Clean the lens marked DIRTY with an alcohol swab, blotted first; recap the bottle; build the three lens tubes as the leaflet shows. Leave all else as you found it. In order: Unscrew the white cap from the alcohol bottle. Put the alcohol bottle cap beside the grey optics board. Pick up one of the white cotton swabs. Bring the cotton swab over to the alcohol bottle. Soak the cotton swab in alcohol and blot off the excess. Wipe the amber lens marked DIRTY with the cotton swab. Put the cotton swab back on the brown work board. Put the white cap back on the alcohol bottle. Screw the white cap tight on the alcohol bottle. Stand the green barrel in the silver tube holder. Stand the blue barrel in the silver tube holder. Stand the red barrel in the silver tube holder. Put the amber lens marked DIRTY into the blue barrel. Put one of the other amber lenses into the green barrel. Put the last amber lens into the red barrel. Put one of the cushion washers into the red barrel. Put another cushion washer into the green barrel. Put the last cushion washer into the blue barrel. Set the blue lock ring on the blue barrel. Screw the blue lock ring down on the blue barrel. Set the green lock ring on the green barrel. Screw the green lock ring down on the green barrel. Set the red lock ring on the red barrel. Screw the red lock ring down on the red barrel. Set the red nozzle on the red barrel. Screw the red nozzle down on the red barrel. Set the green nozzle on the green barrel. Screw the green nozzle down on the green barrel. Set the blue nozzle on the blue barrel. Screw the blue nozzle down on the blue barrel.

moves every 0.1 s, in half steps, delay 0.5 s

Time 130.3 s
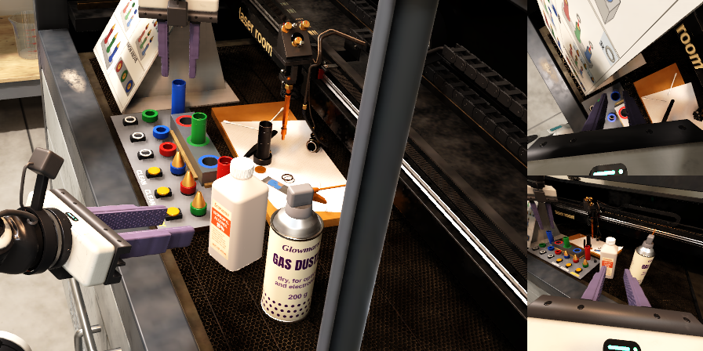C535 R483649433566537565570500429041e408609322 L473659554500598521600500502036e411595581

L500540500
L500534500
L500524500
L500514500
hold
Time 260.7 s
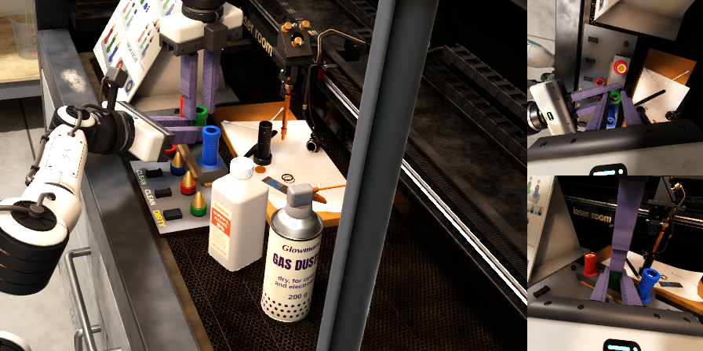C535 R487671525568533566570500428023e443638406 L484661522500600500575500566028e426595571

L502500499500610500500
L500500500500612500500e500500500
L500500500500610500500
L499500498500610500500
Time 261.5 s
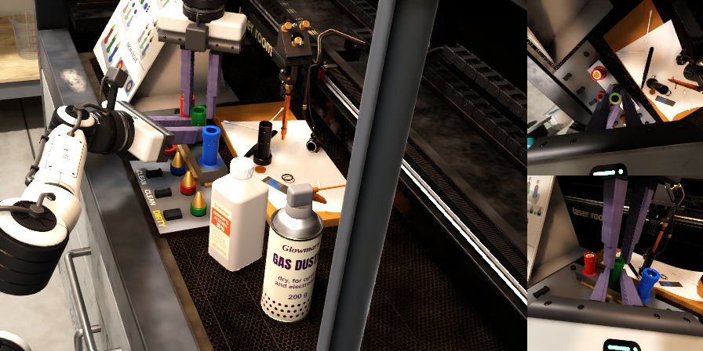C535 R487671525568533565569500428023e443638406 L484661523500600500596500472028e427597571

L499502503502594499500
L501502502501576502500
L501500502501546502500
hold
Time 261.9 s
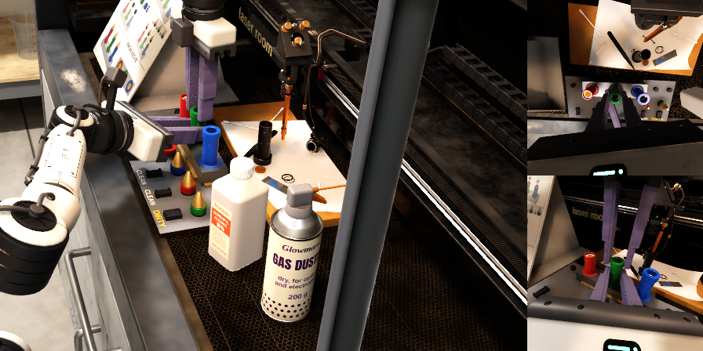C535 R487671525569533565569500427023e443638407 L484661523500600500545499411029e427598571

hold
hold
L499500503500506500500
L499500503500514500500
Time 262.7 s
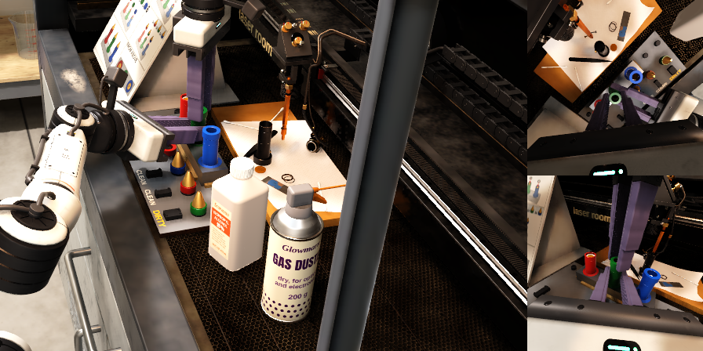C535 R487671525568533565569500428023e443638406 L484661522500600500470500405028e427599571

L501500502500510500500
L501500502500510500500
hold
R499500498502498499500
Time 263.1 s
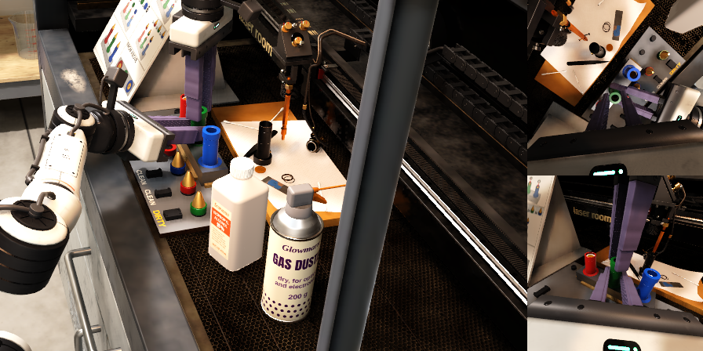C535 R487671525568533566570500428023e443638406 L484661523500600500460500408027e427599571

hold
hold
R500500500500500500500
hold
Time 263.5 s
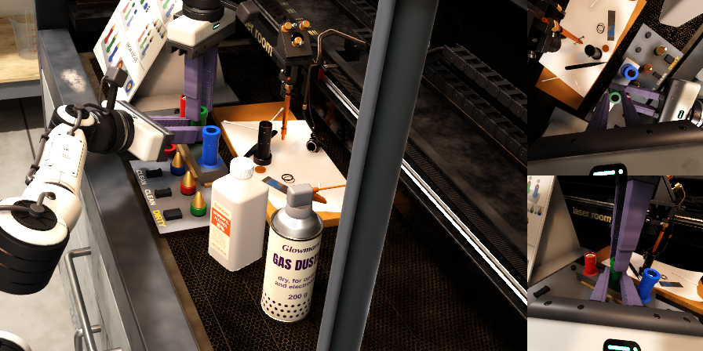C535 R487671525568533565569500428023e444638406 L484661522500600499452499412027e427598571

hold
hold
R500500500500500500500
hold
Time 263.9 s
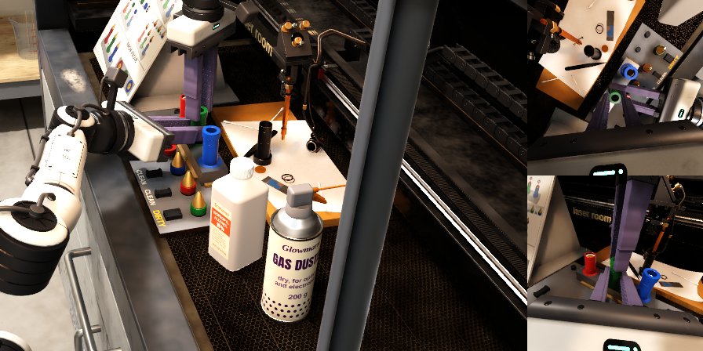C535 R487671525568533565569500428023e443638406 L484661522500600499452499413027e427598571

L501500502502500499500
hold
R500500500500500500518 L500500500502500499510
L500500500502500499509
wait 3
L500500500
hold
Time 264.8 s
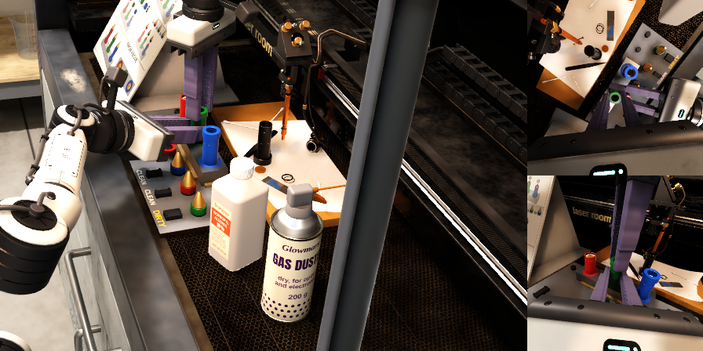C535 R487671525568533565569499428023e443638407 L484661523500600500451500413027e427598571

hold
R491496491 L500496500
R481492480502498499500 L500490500
R472486469 L500482500
R461484461500498500500 L500476500500496500500
R445482456500492500500 L498476501500472500500
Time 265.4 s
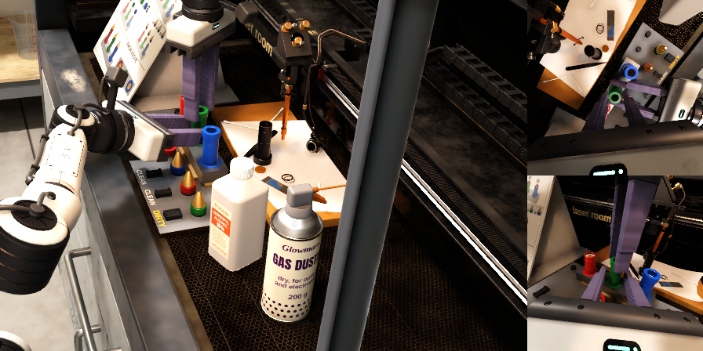C535 R487671525568533565569499428041e443638406 L484661523500600500451500413036e427598571

R434486452500484500500 L497476499498446501500
R433490455500480500500 L495478498498428501500
R438496464500480500500 L495480498500420500500
R453498476500484500500 L493484499501416502500e497486499
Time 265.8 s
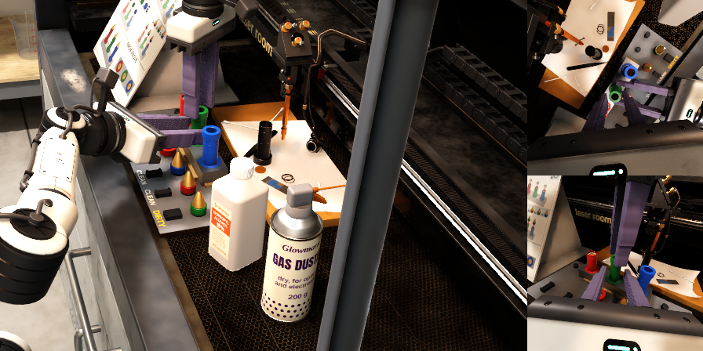C535 R483669521568532566570500428041e444638402 L484659523500600500451500413036e427597571

R469500486500490500500 L493488499501414502500
R483500493500494500500 L493492499500414500500
R491500495498496501500 L490494498500416500503
R496500497 L490494498500416500500
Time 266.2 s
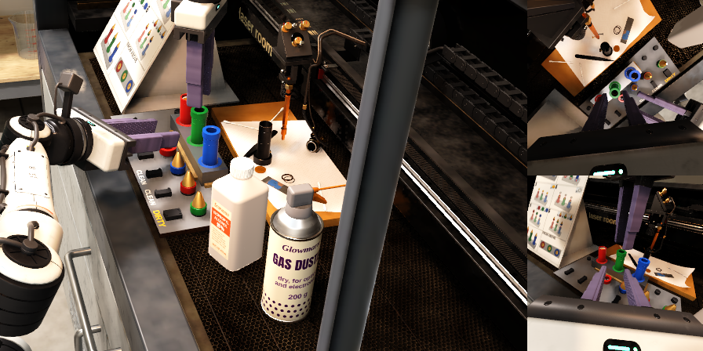C535 R469665511561532573577500436041e445637389 L483654523500600500485500401036e426596571

L490496498500416500500
L490500498498414501500e495492503
L490502498498414501500e493490504
L490502498500416500500
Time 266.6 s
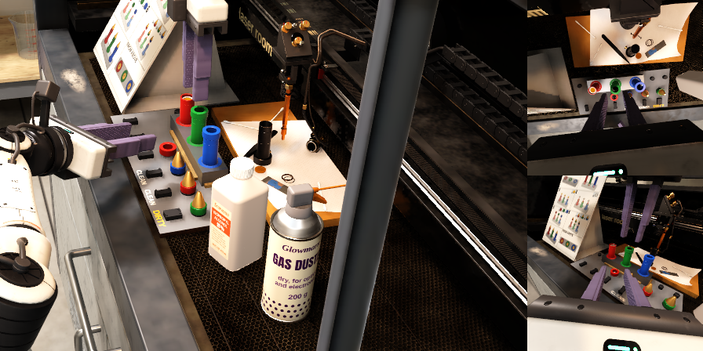C535 R462665508554532578582500443041e445637383 L482651522500600500547500412036e426594571

L490504498500416500500
L490506498500414500500
L490508498500414500500
L490510498500416500500
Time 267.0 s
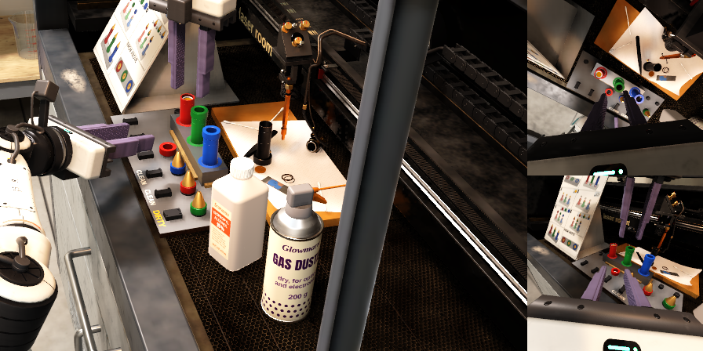C535 R461665507554533578582500443041e446636383 L480650522500600500587500451038e425593572

L490512498500416500500e495496503
L490514498500416500500e493494504
L492514497500416500503e492500506
L490518498500414500500e494502505
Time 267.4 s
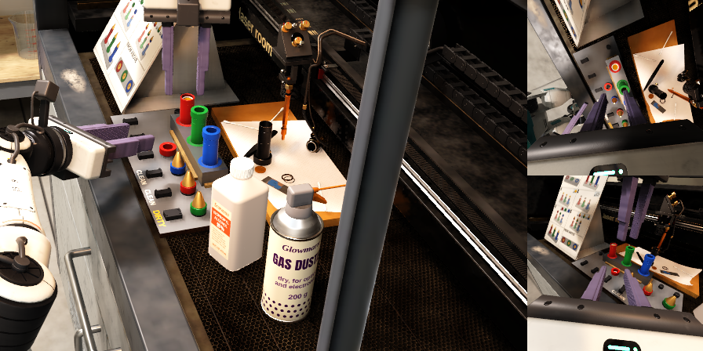C535 R461665507554533578582500443041e446636383 L477651522500600500598500522039e423592573

L490524498500414500500
L490528498499416498500
L491532500500416500500
L493540499500418500500
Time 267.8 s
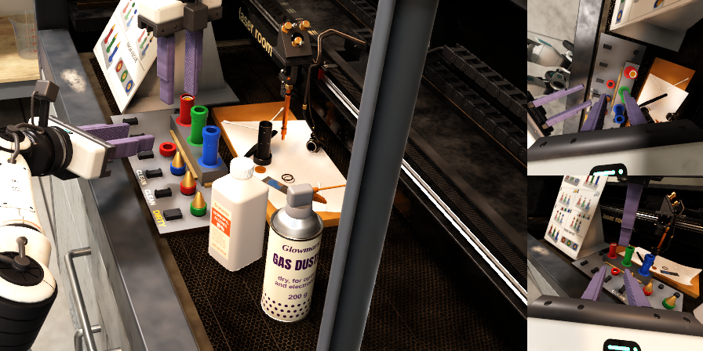C535 R461665507554533578582500443041e446636383 L475654521500600500565500576039e422592574

L494546496500424500500
L495544498500444500500e499510503
L496538500500468500500e500502500
L498526501500486500500e497504504
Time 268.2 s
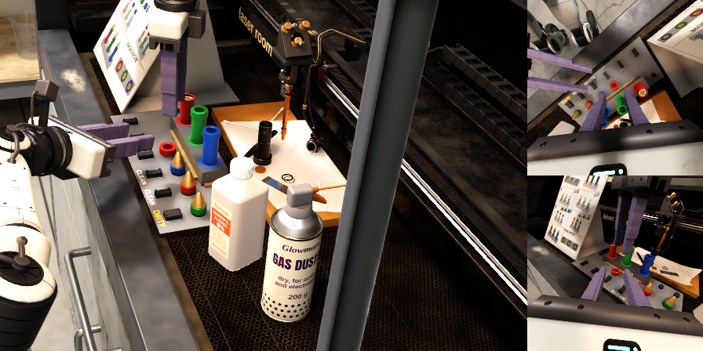C535 R461665507554533578582500443041e446636383 L473659521500600500506500600042e421593575

L500516500
L502512499
L502508499
hold
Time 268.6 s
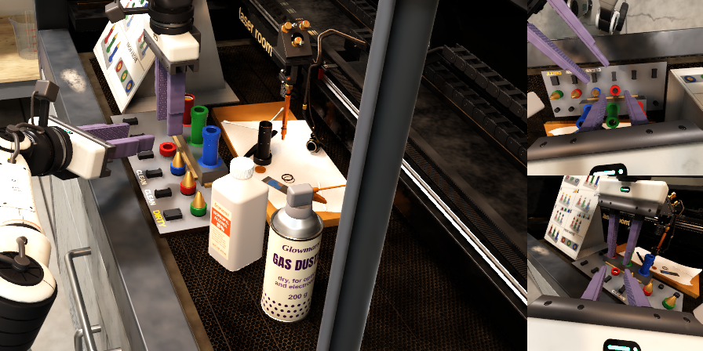C535 R461665507554533578582500443041e446636383 L472668520500600500454500589042e421596575

hold
hold
L500514500
L500526500
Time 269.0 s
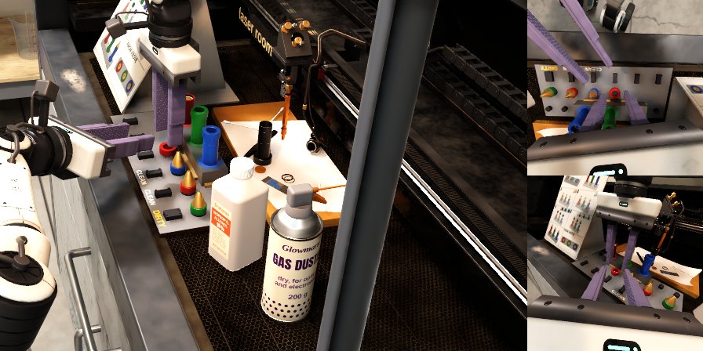C535 R461665507554533578582500443041e445636383 L472673521500600500448500586042e421597575

L500528500
L500522500
L500514500
L500508500
hold
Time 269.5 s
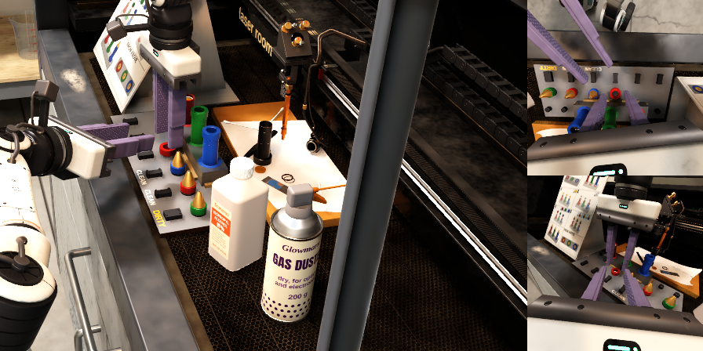C535 R461665507554533578582500443041e445636383 L472674520500600500448500586042e421597575

hold
L500500500500500500476
hold
hold
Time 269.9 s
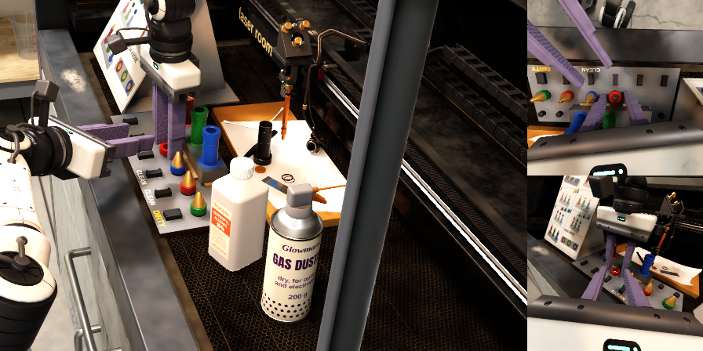C535 R461665507554533578582500443041e445636383 L472679520500600500448500586042e422599575

hold
hold
hold
hold
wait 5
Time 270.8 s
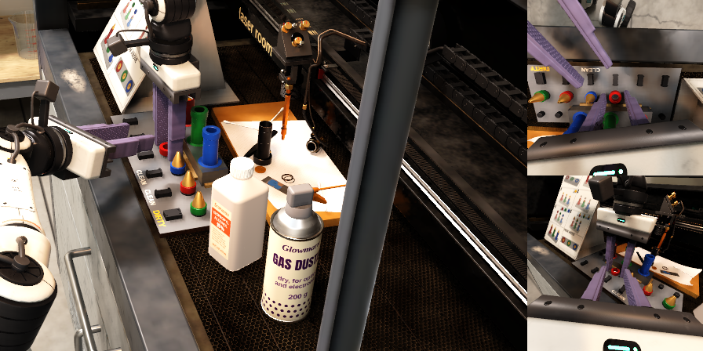C535 R461665507554533578582500443041e445636383 L472679520500600500448500586040e422599575

L500492500
L496482502500496500500
L472470507499478498500
L451462513500458500500
L451456522498440501500
L466454530499428503500
L482456536501424502500
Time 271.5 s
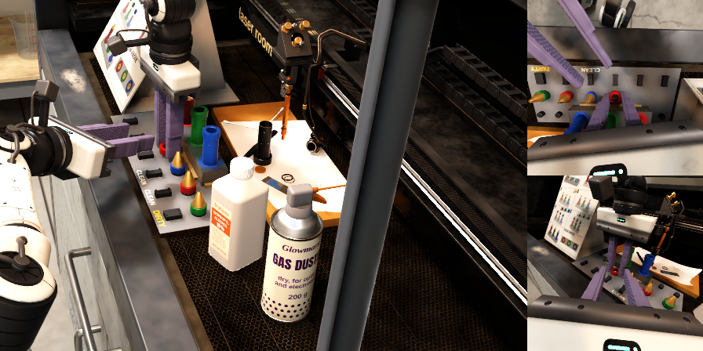C535 R461665507554533578582500443041e445636383 L472679520500600500448500586027e422599575

L499460538501422502500e474490511
L515464539501422502500e485486505
R502500504 L527466538501424502500
R508498521 L544470534500426500500
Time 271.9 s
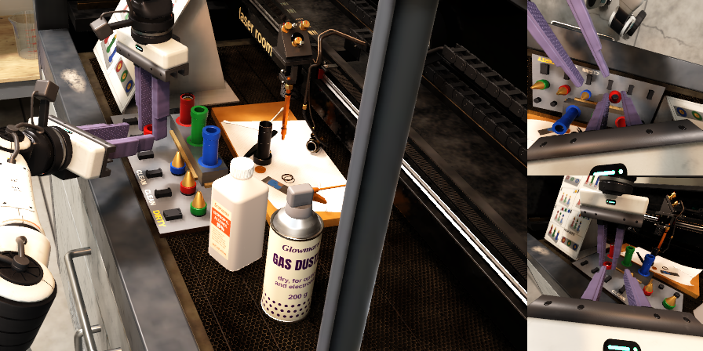C535 R461665507554533578582500443041e445636383 L464671523501600500426501567027e414598580

R519498544 L557474530500434500500
R533500573 L554484520500454500500
R543504593 L543494510502476499500
R543510593502498499500 L529498504
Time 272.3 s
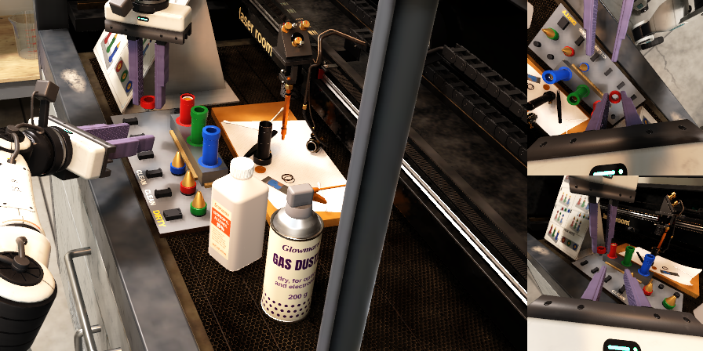C535 R461665507554533578582500443041e446636383 L463662532500600500401500514027e408596583

R541514580 L516498501501498497500
R536516560500500500500 L506500499
R529516546 L502500499500500500500
R521514534
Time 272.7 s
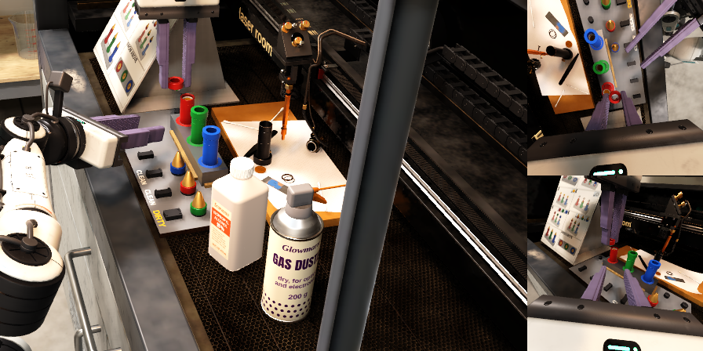C535 R466665517554533578582500443041e446635391 L474656538499600499405499467027e412594580

R517512525
R511508517
R507504510500500500468
R503502505
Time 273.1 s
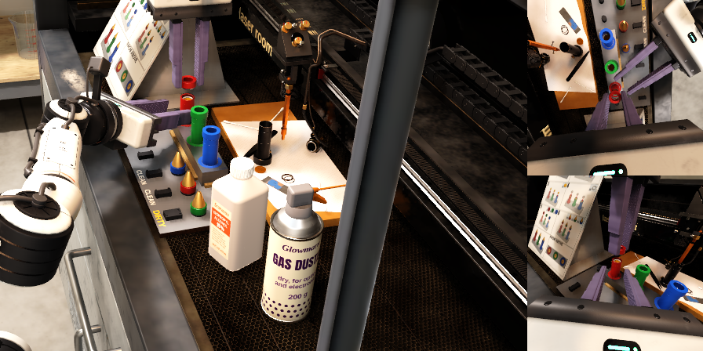C535 R474667533553532578583500444041e445635407 L478656538500600500407500463027e415594579

hold
hold
hold
hold
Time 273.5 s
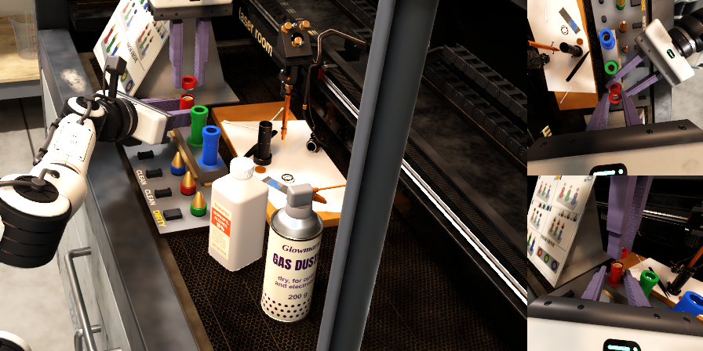C535 R479670540553532578583500444041e443635413 L478656538500600500407500463027e415594579

hold
R498500501
hold
hold
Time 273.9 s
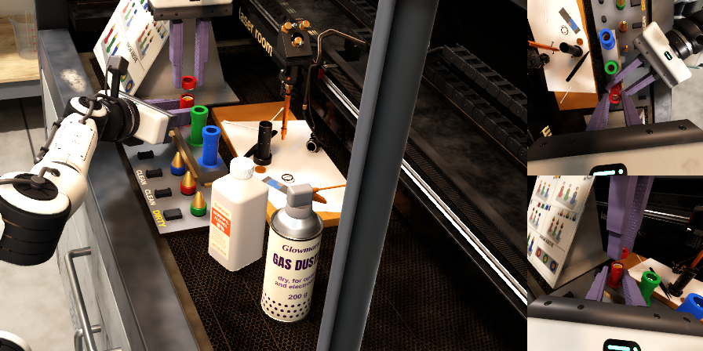C535 R480671541554532578582500443024e443635414 L478656538500600500407500464027e415594579

L499514503
L499528503
L498526501
L498514501500506500500
L500506500500532500500
L500502500500562500500e498498501
L500502500500590500500
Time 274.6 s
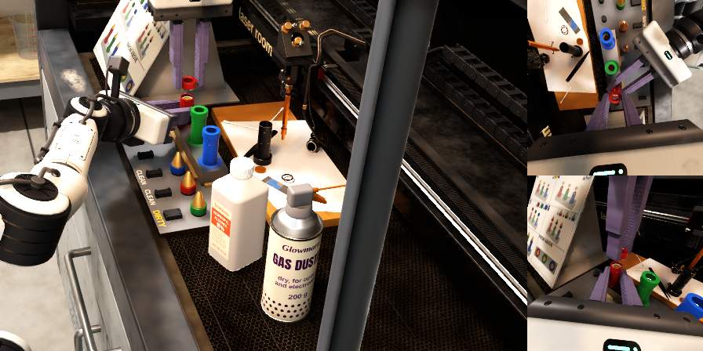C535 R480671541554532578583500444024e443635414 L478657538500600500407500464027e415594579

L500502500500606500500
L500502500500614500500
L500502500500616500500e498500501
L500502500500616500500
